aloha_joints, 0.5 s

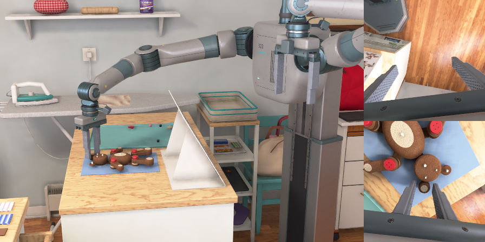R joints 81 29 -98 55 -90 75 -88, 766 -307 35, 0 0 -100, 91 41 0, 38. L joints -5 113 23 120 -62 93 -144, 407 456 398, 0 0 -100, 0 100 0, 128. Torso joints 794. Base. Camera 1360 1517 736, -46 -84 -29, -87 48 -1
[-0.079, 1.968, 0.402, 2.089, -1.074, 1.627, -2.511, 1.00, 1.410, 0.511, -1.710, 0.956, -1.565, 1.307, -1.534, 0.30, 0.794, 0.000, 0.000, 0.000]

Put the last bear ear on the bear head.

[-0.079, 1.968, 0.402, 2.090, -1.073, 1.627, -2.511, 1.00, 1.452, 0.560, -1.701, 1.031, -1.551, 1.349, -1.498, 0.30, 0.794, 0.000, 0.000, 0.000]
